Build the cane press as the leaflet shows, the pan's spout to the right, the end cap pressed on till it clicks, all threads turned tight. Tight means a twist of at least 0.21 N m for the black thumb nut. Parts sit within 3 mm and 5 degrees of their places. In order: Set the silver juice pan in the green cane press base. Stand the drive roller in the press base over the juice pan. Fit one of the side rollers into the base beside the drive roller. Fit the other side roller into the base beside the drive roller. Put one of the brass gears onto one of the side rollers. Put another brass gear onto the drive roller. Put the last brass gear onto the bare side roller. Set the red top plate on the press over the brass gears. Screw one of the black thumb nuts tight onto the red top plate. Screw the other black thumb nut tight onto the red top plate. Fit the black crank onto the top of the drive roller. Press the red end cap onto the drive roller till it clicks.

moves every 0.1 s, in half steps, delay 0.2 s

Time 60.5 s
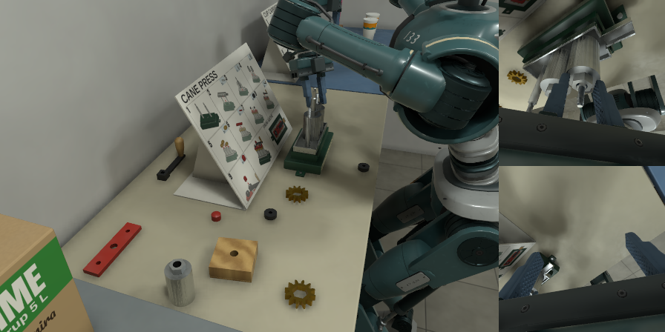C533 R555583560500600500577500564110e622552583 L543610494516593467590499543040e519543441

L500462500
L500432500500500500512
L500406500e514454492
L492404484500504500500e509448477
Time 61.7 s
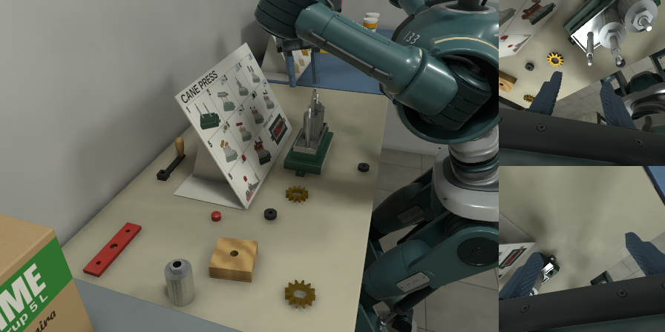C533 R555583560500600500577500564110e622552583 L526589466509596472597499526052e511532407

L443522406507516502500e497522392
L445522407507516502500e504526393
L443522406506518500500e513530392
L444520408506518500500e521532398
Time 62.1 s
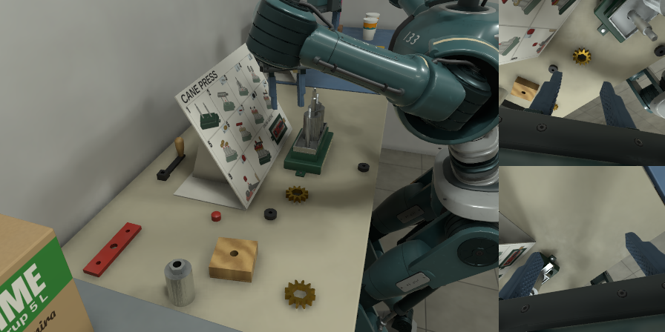C533 R555582560500600499577500564110e622552583 L514594446504597477599499513052e510537383

L444520408507516502500e529534401
L445520406507516502500e536534405
L445518406506518500500e541534412
L444518408506518500500e545532421
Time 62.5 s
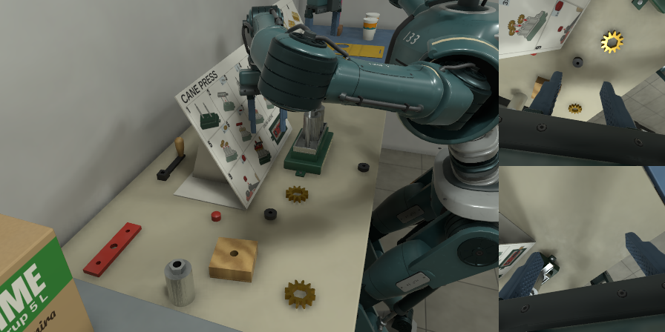C533 R555583560500600500577500564110e622552583 L502598425501598482600499501052e516545361

L444518408508518499500e548532428
L444518408508518499500e547532437
L444516408506518500500e543526449
L443516406506518500500e541524456
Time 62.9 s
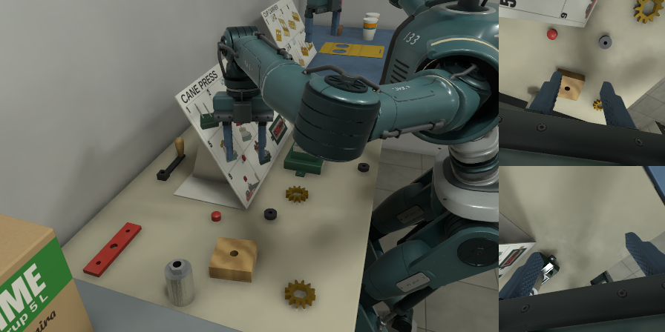C533 R555582560500600500577500564110e622552583 L490602404500599488599498487052e526552345

L443516406508518499500e538518464
L445516406508518499500
L443514406507518502500
L444516408506516500500
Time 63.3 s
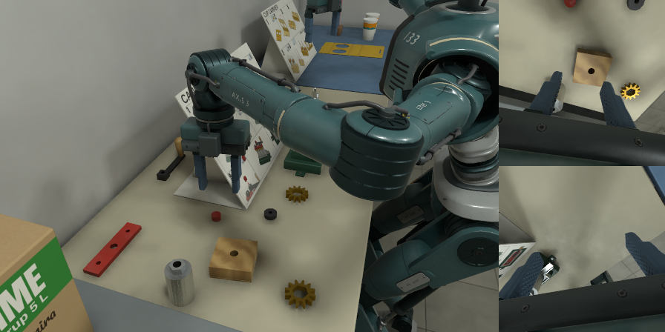C533 R555583560500600500577500564110e622552583 L479606386500600494597498476052e534556338

L445516412508516499500
L454524425506514500500
L471536453503510501500
L486534480501506502500
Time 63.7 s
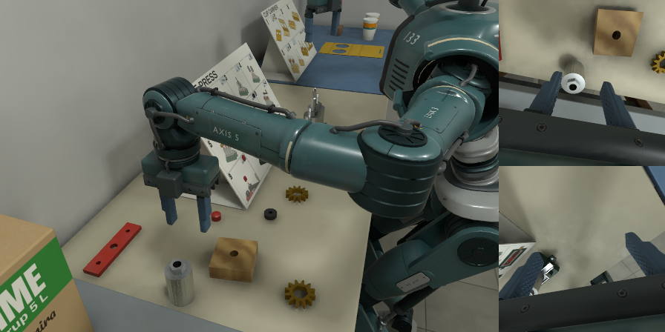C533 R555583560500600500577500564110e622552583 L468609366500600499593499464052e536559336

L494518496
hold
hold
hold
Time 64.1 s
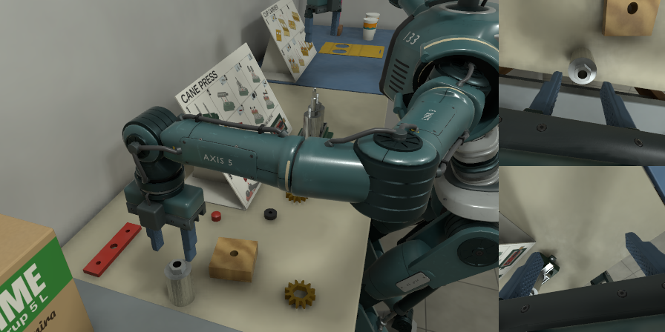C533 R555583560500600500577500564110e622552583 L465615362500600500592500461052e536560336

hold
hold
L499500503
hold
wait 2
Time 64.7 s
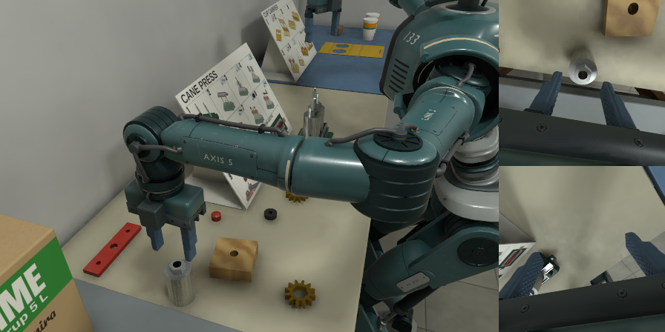C533 R555583560500600500577500564110e622552583 L465615362500600500592500461052e536560336

L501514497
L503528497499500498500
L503534497
L501530497
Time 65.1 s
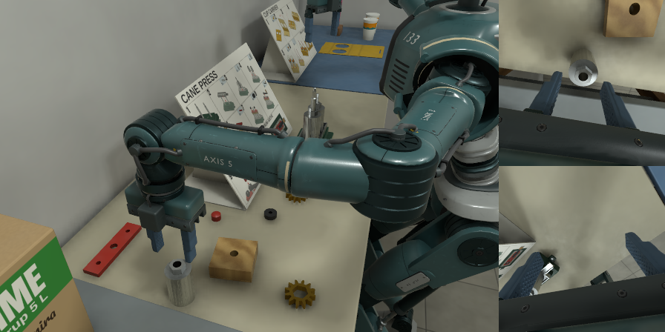C533 R555583560500600500577500564110e622552583 L465619362500600500592500461052e536560336

L501526497
L500522500
L500514500
hold
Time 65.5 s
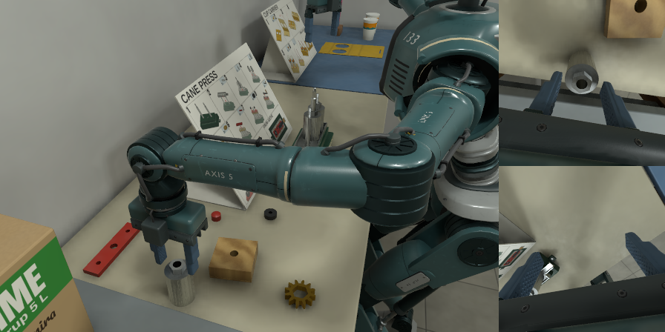C533 R555583560500600500577500564110e622552583 L465624361500600500592499461052e536561336

L500500500
L500500500502498499460
hold
L500500500500500500500
hold
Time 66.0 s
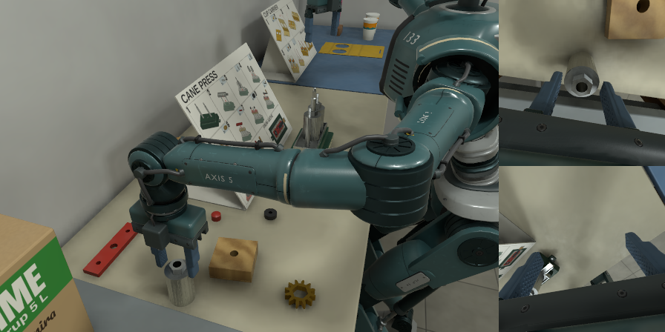C533 R555583560500600500577500564110e622552583 L465624361501600500592500462043e535561336

hold
hold
L500496500
L500480500
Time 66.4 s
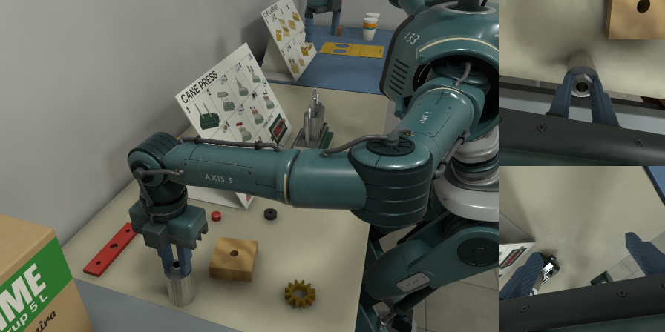C533 R555583560500600500577500564110e622552583 L465624361501600500592500461024e535561336

L501458504
L508436516
L518424531500502500500
L537438557500504500500e507482497
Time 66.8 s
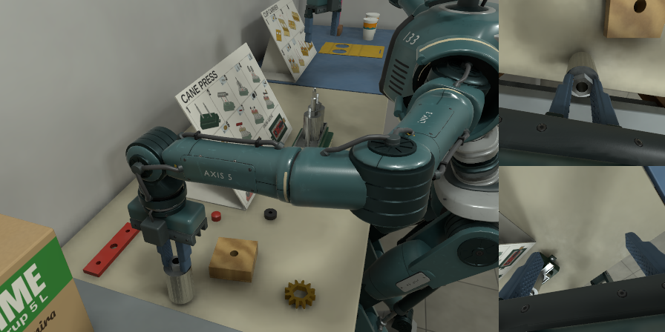C533 R555583560500600500577500564110e622552583 L466619362501600500592499461024e536560336

L551458579500504500500
L558468589500504500500
L558470591500506500500
L559470593500506500500
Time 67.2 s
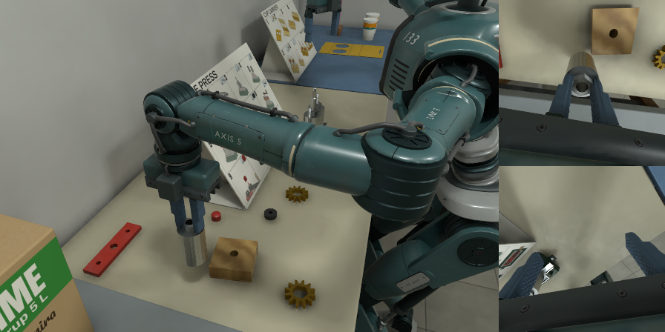C533 R555582560500600500577500564110e622552583 L476607378500600500591500459024e537558335

L559470593500504500500
L558468591500504500500
L558466591502506499500e470476528
L558466591502506499500e468468534
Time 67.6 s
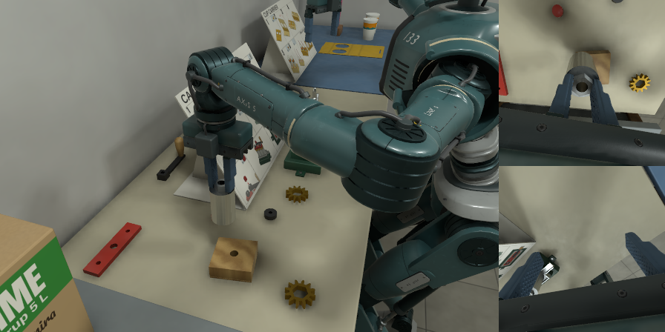C533 R555583560500600500577500564110e622552583 L488601398500600499589500455024e533555339

L558468591500504500500e463466542
L557466594500504500500e458464552
L556466592500504500500e458462559
L556464590500506500500e460460564
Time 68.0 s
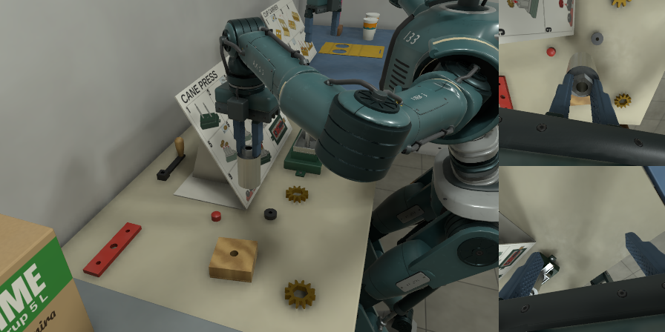C533 R555582560500600500577500564110e622552583 L499595415500600500588500452024e525548348

L558464589e463458572
L556462592502504499500e468456579
L556462592502506499500e472456583
L556462590e478454590
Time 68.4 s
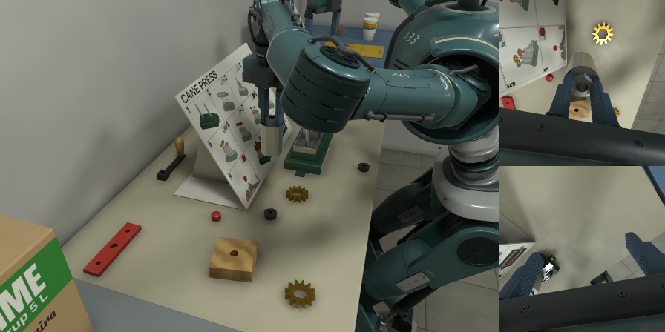C533 R555583560500600500577500564110e622552583 L511588435500600499586500449024e517539363

L556462590500504500500e484454594
L556462590500506500500e492456597
L555464588500506500500e500460594
L550472580502504499500e505468586
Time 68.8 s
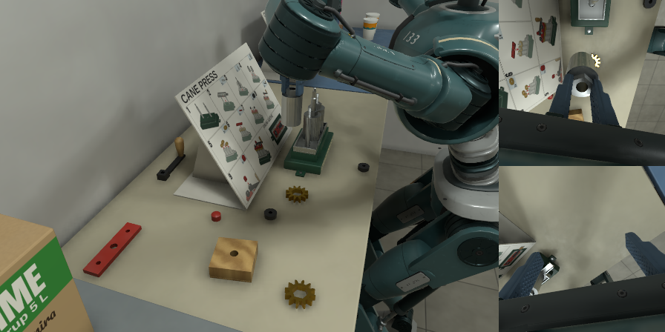C533 R555582560500600500577500564110e622552583 L524580455500600500584499446024e513530383

L543486567502504499500e506478573
L527512543
L512530521
L502524506
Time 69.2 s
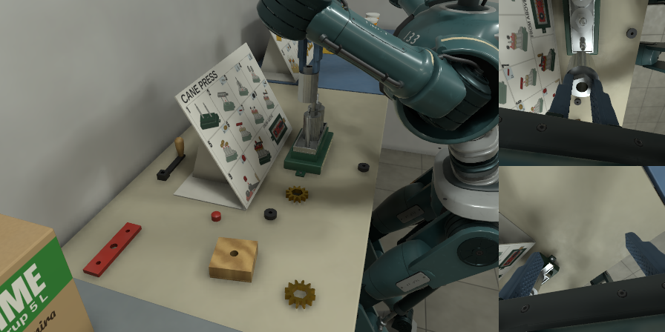C533 R555583560500600500577500564110e622552583 L534577472501600500582500443024e514525399

L500508500
hold
hold
hold
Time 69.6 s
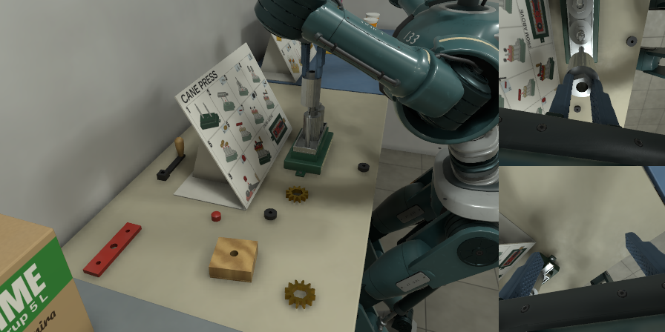C533 R555583560500600500577500564110e622552583 L534580472501600500582499443024e513526400

hold
hold
L501496497
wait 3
L501506502
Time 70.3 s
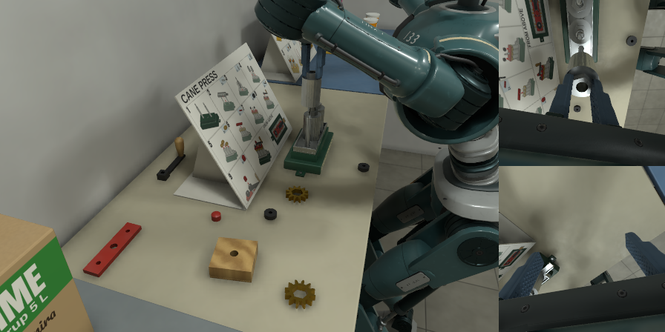C533 R555583560500600500577500564110e622552583 L534580472501600500582500443024e513526400

L501512502
L501516502
L500516500
L500522500
L500526500
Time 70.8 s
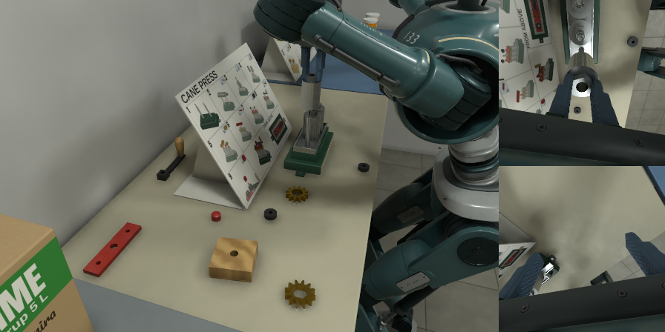C533 R555583560500600500577500564110e622552583 L534583473501600500582500443024e512528400

L500522500
L500516500
L500514500e500500500
L502516499
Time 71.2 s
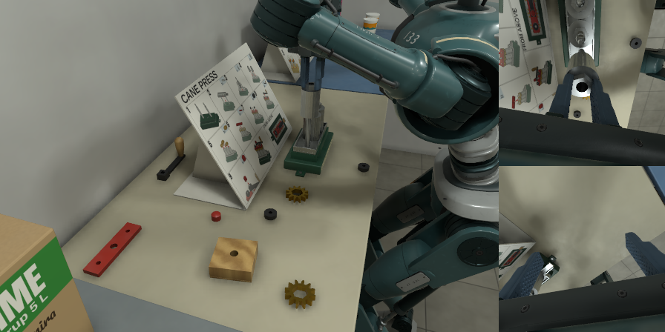C533 R555583560500600500577500564110e622552583 L534589473501600500582500443024e511531401

hold
hold
L500498500
hold
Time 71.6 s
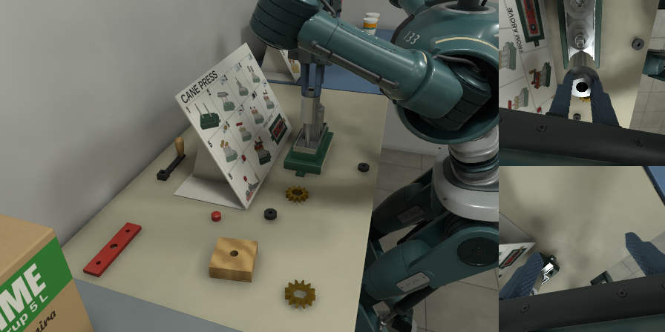C533 R555583560500600500577500564110e622552583 L535592472501600500582500443024e511531401

L500500500
L500516500
L500538500
L500554500
L500556500
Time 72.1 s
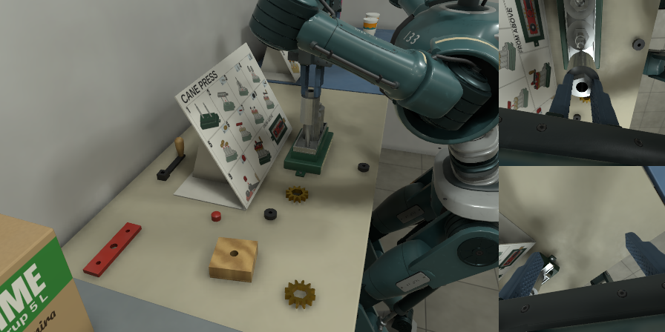C533 R555583560500600500577500564110e622552583 L534596473501600500582500443024e510533402

L500550500e494516507
L501542497
L500528500
L500516500
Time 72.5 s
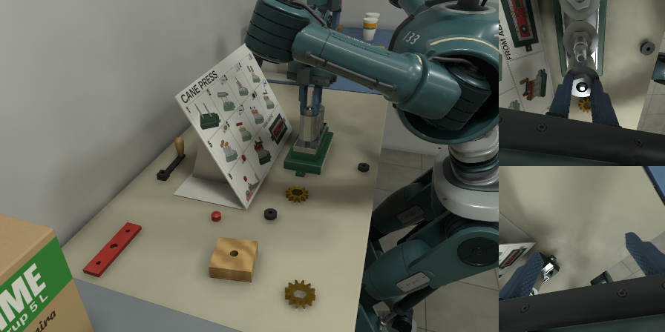C533 R555583560500600500577500564110e622552583 L534608472501600500582500443024e508538403

L500506500
hold
hold
L500500500500500500516
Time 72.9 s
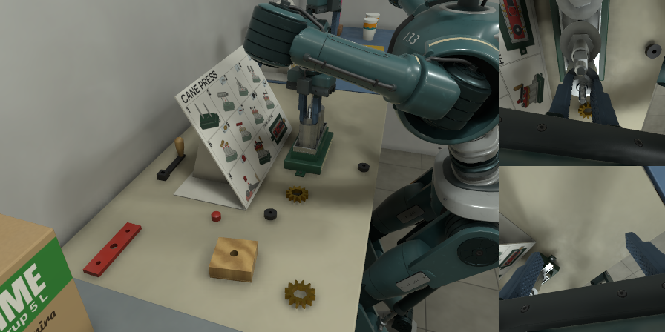C533 R555583560500600500577500564110e622552583 L534611472501600500582500443024e508539404

hold
hold
hold
R497502499500502500460 L500496500
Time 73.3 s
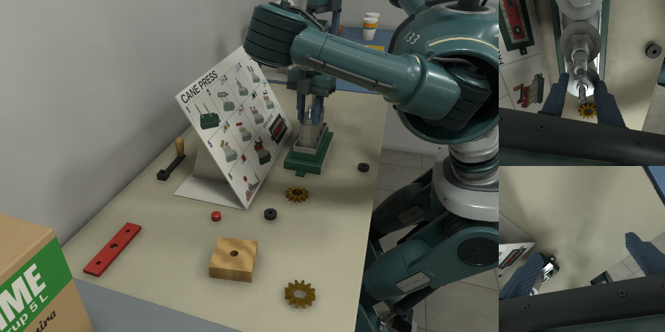C533 R555583560500600500577500564110e622552583 L534611473501600500582500443040e508539404

R489508498496512500460 L499474498
R477518496489526500461 L496454491500500500538
R463528493482538498500 L484472457
R454534492478546498500 L469506420
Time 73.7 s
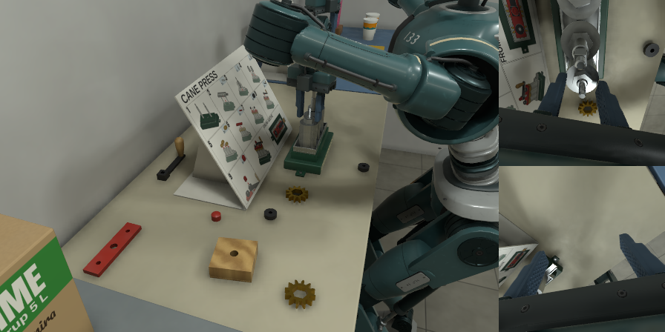C533 R553585560500600496582502557087e621552583 L534605472501600500582500443041e508537402

R449536490478552498500 L462528399e504522392
R449538490478554498500 L461532397e513524388
R447538490476554498500 L462532399e522528384
R445538491474554499500 L463534398500498500500e532534383
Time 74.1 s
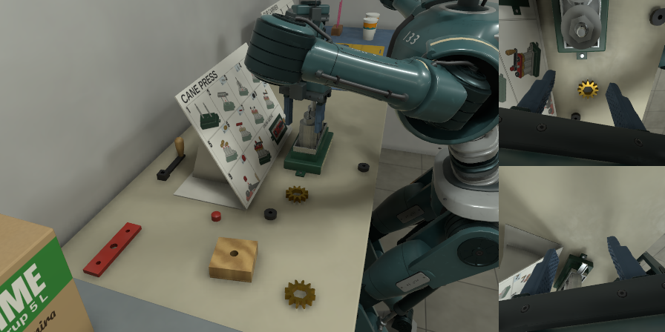C533 R542592557498598480597507522066e616554583 L527609452501600501582500443077e510541380

R443538492477554500500 L466532395e545536387
R439540491477554500500 L471530396
R430544490477552500500e469508497 L475530396
R418548488477550500500 L480530392
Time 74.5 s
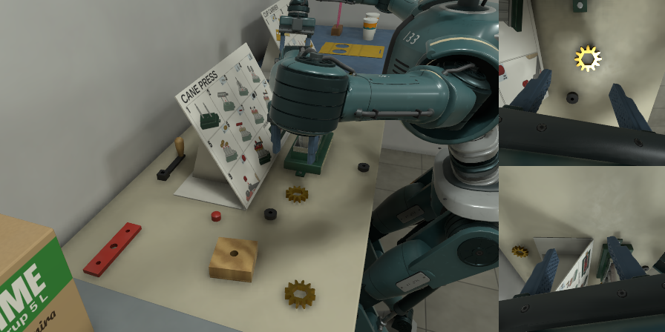C533 R530601555487593465598506480066e611557583 L519616429501600501583500444078e519549355

R409550486482546503500 L484530391
R404552485485538506500 L490530390
R404550485490530506500 L495528391
R404548485491526505500 L498528389499498503500
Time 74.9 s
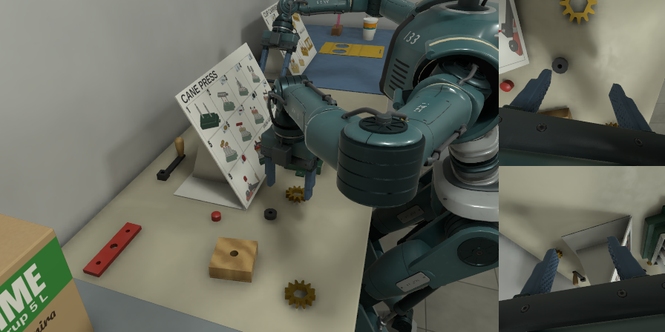C533 R511612552474587458585501448066e600560581 L516623406501600501583500444078e538559334

R405546481494522507500 L501526390
R409544475494518507500 L503526390e618544466
R421536468496514506500 L504526392e608544480
R434526461498508505500 L504526398
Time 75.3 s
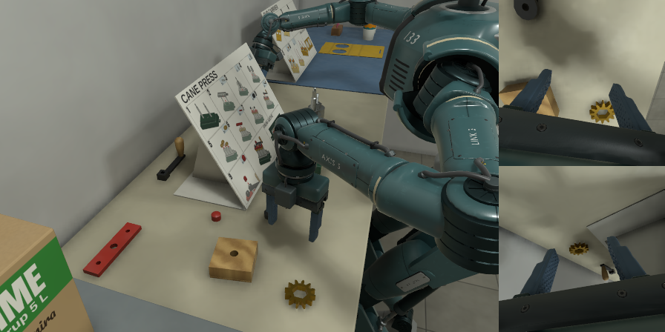C533 R491623548463583458575500434066e585566575 L517629381500600500583501445078e565570323

R445518452499504503500 L503520413
R452514448e450500465 L502514437
R455514444 L500508466
R458514445
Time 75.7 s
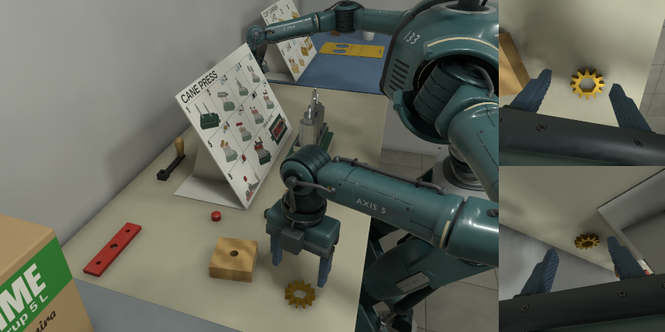C533 R477628537460582459572500431066e574568568 L518633362500600500583500445078e581574322

R462514450
R470508460
R483504477
R495500491
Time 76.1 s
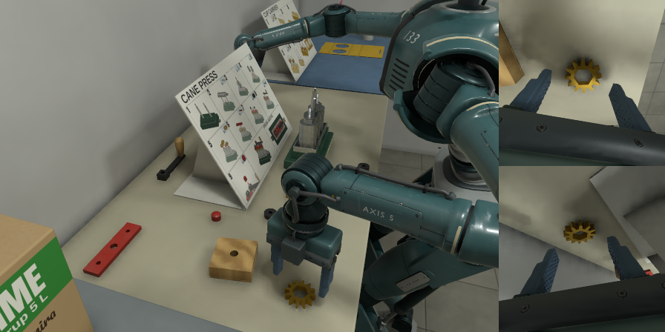C533 R470630527460582459572500431066e565569560 L518634361500600500583500445078e582574322

hold
hold
R485514493
R473530487
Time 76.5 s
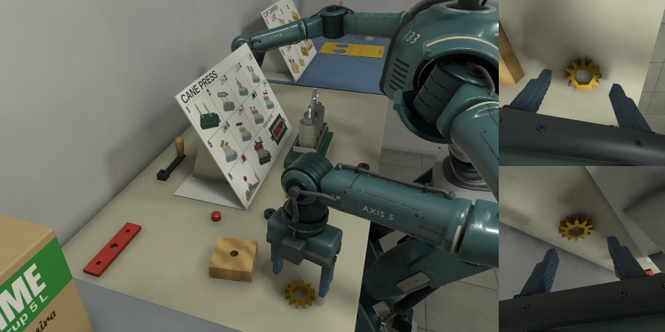C533 R469630526460582459572500431066e564570559 L518634361500600500583500445078e582574322

R475538484500498500500
R481534490
R490532497
R497530499
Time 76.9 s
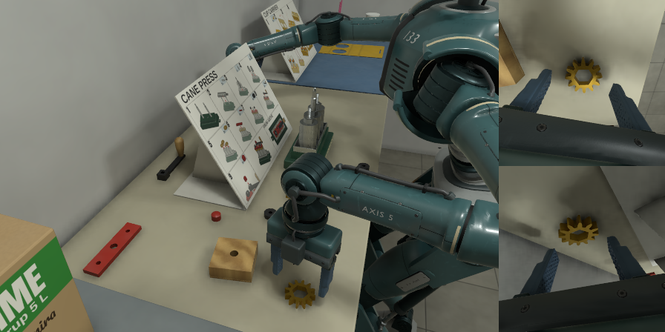C533 R464637523461582458573500431066e559575552 L518634361500600500583500445078e582574322

R500520500
hold
hold
R500498500500500500476
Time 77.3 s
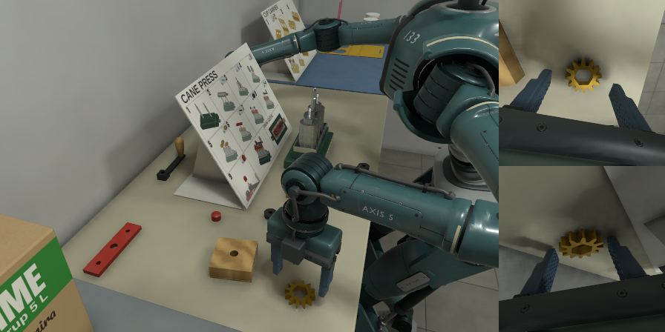C533 R464641523460582458573500431066e559577551 L518634361500600500583500445078e582574322

hold
R500500500
hold
R503498501
